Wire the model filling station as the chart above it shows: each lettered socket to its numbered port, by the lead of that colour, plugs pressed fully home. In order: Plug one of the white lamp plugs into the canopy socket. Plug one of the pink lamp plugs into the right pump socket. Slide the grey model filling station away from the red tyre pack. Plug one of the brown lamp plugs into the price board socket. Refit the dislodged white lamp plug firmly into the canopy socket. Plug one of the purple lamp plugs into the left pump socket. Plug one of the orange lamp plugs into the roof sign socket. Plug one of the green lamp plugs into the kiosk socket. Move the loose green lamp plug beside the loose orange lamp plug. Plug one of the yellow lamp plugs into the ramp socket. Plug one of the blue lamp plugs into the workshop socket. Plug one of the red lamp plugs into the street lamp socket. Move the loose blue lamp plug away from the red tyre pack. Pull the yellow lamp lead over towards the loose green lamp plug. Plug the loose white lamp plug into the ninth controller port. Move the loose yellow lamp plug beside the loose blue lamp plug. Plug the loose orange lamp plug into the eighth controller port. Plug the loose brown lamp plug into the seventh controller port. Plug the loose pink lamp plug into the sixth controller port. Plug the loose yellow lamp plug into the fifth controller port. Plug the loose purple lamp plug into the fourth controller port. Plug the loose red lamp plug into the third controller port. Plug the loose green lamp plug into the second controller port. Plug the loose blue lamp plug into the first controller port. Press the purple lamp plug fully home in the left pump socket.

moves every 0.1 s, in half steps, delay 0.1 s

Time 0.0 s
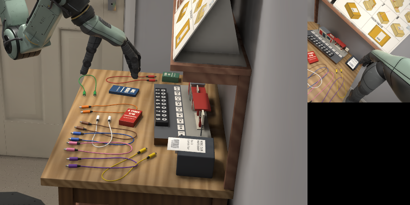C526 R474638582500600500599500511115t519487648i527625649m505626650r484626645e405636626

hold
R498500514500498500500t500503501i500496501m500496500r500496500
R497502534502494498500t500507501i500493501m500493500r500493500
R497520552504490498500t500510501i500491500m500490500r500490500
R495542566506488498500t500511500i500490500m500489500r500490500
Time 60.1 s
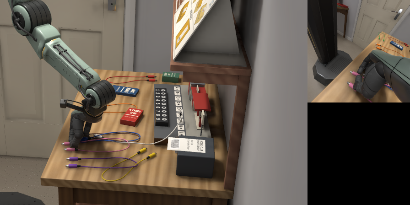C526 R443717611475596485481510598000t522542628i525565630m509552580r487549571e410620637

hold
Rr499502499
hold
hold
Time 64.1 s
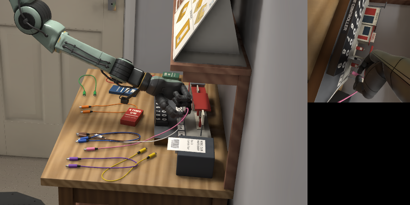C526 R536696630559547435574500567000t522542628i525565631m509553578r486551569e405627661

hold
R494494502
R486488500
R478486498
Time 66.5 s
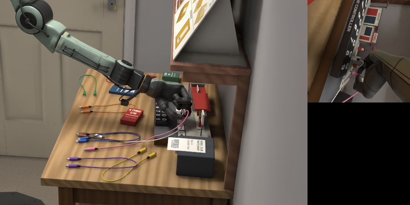C526 R536698631559547435574500567000t522542629i525565631m509553579r486550570e407626661

R502508500500500500500
Ri501497498m500500502r500500501
hold
R500502500
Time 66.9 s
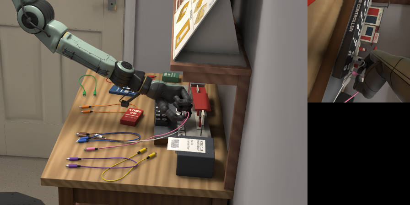C526 R536699630559547435574501567000t522542629i525565631m509553581r486550572e408626661

hold
hold
hold
R500502498
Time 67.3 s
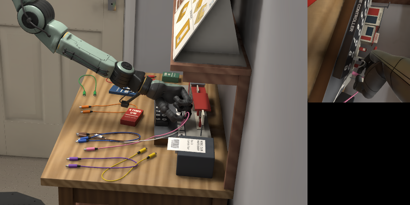C526 R536700630559548435574501567000t522542629i525565631m509553581r486550572e408626661

R500504500500500500500r501499501
hold
R500502500
hold
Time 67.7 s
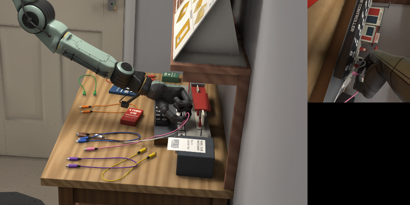C526 R536700630559548435574501567000t522542629i525565631m509553581r487549573e409626661

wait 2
R502498502
hold
R500502500
R498508500500500502500
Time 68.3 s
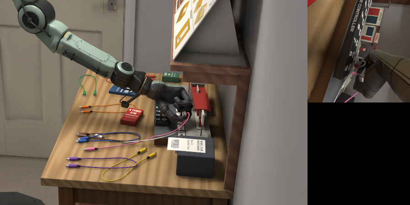C526 R536700631559548435574501567000t522542629i525565631m509553581r487549573e409625661

R498508502
R498504502
R498502502
R498500502
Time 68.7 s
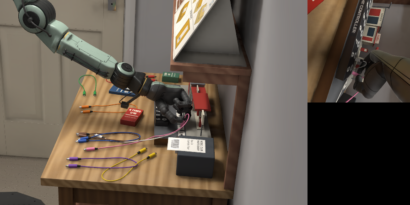C526 R536701631558548435574502567000t522542629i525565631m509553581r487549573e409625661

R496500504
R494502506
R492502506
R492500506
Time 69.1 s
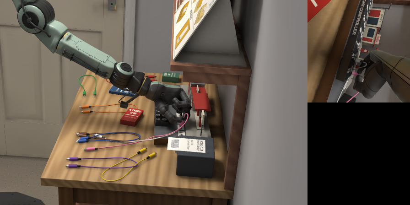C526 R535701632558548435574501567000t522542629i525565631m509553581r487549573e408626661

R494500504
Ri500496498
Rr500500499
hold
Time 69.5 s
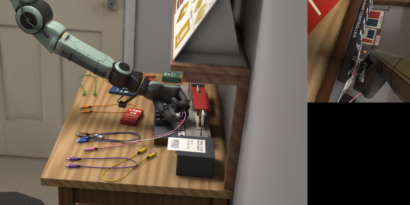C526 R534701632558548435574501567000t522542629i525566631m509553581r487549573e407626662

hold
Rr500500501
Rt501504499r499500500
Rm500500499r499501499
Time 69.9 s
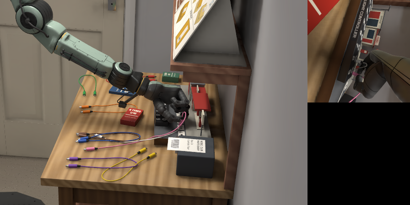C526 R534701632558548435574501567000t522542629i525566631m509553581r487549572e407626662

R500498500m500500498
hold
R500496500500500498500i501495497r500500499
hold
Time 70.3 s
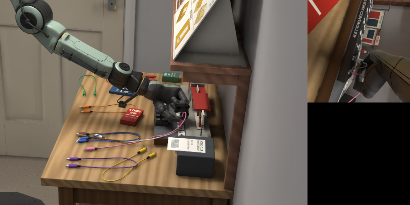C526 R534701632559548435574501567000t522542629i525566631m509553580r486550571e406627662

R500496500
R500494500
R500494500
R498492500
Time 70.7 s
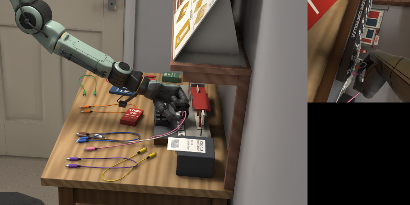C526 R534700632559547435574501567000t522542629i525565631m509553580r486550570e406627662

R498490500502500502500
R498490500e492504500
R500486500502498500500t501504498m500500499
R498478498502498502500
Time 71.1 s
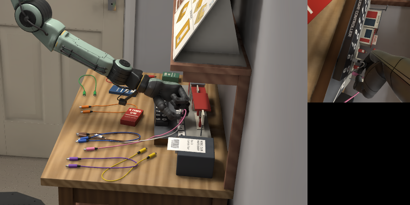C526 R534699632559548435574500567000t522542629i525565631m509553580r486550570e406626662

R498458492504496504500
R494450486506494508500
R494442476510490510500
R495444464512488514500
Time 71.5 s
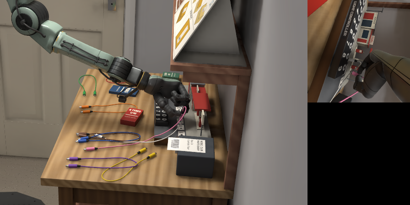C526 R534695632561550438572500570000t522542629i525565631m509553579r486550570e402628662

R505474464510492510500t500505498i501494498m500501499r500501499
R515508464506496504500t500506497i501494497m500501498r500501498
R518534474t500505498r500501498
R514544488t501504498i501496497
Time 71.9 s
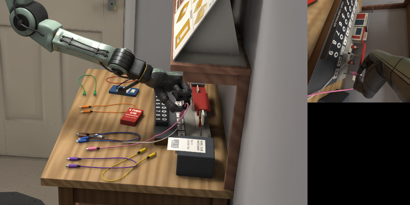C526 R535689625560559446567499574000t522542629i525565632m509554578r486551569e404627657

R504542508i501495497m500500501
R498528526t501505498m499500500
R499512532
R499502528t500504498i501496498
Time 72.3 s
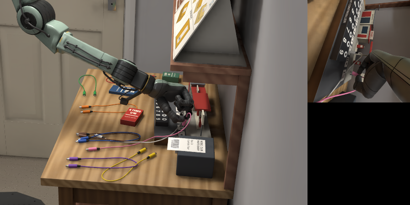C526 R536698627560559446567499574000t522542629i525565631m508554577r486551568e409625657

R500496518m500500501r500500501
R500498508r500499501
Rm500499501
hold
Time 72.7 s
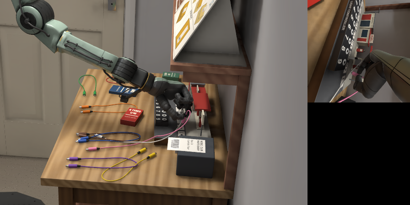C526 R536698630560559446567499574000t522542629i525565632m508554578r486551569e408626658

hold
hold
hold
hold
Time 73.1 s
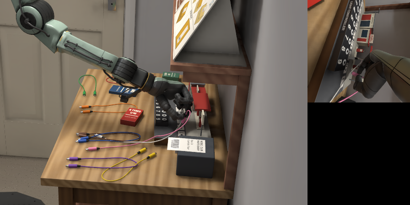C526 R536698630560559446567499574000t522542629i525565632m508553578r486551569e408626658

R500510502
R500518504m500500501r500500501
R500520504
R500514502t501503499m500500502r500500502
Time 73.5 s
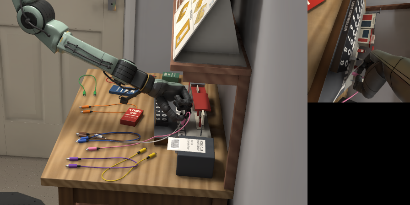C526 R536700630560559446567499574000t522542629i525565632m508553578r486550569e409625658

R500510502
R498506502
R496502502m500500501
R496502504r500499501
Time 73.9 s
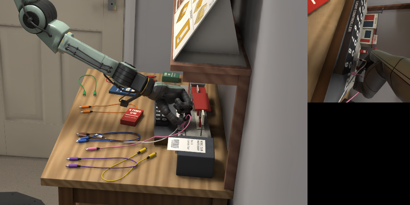C526 R536702631560558446567499574000t522542629i525565632m508553580r486551571e410625658

R496500504
R494500506
R492500508
R490500508
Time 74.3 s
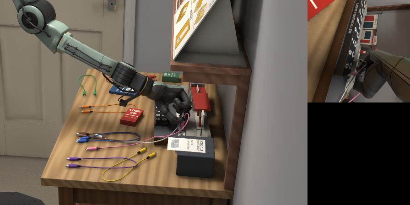C526 R535702632560559446567499574000t522542629i525565632m508553581r486550572e409625658

Rt500504498
hold
Rm500500501
hold
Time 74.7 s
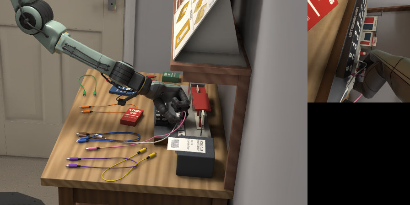C526 R534702633560559446567499574000t522542629i525565632m508553581r486550572e407626659

hold
hold
R498502500m500500501r500500501
R498502498t501508497i501493496m501500500
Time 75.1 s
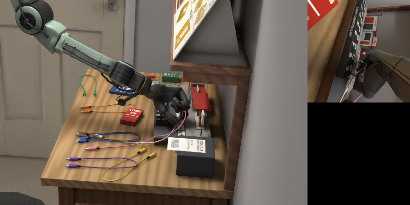C526 R534702633561559446567499574000t522542629i525565632m508553581r486550572e407626659

R498502498t501511495i502489494m500500498r500501498
R498504500t501512494i502488493m500500496
Rr500501497
R498504500t502514493i503486491m500501497r500501497
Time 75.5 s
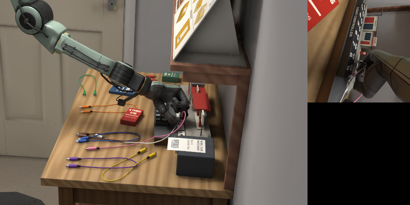C526 R534702633561559446567499574000t522542629i525565632m508553580r486550571e407626659

R498506500t502517492i503484490m500501498
Rt503518490i504482488m500501498
R498508500t503520488i504480486
R496510500t504522487i504478484
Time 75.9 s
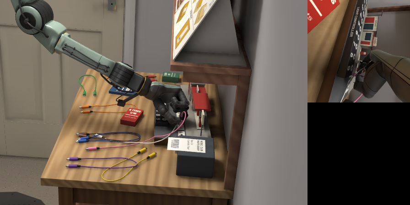C526 R534703633561558446567499574000t521543629i525566632m508554576r486551568e408626659

R494512500t504522487
R494514500
R496518500
R494520502
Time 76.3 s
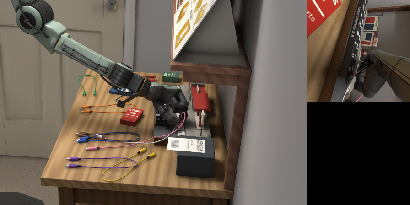C526 R534703633561558446567499574000t521543629i524566632m508554576r486551568e408626659

R494520502
R494518500
hold
hold
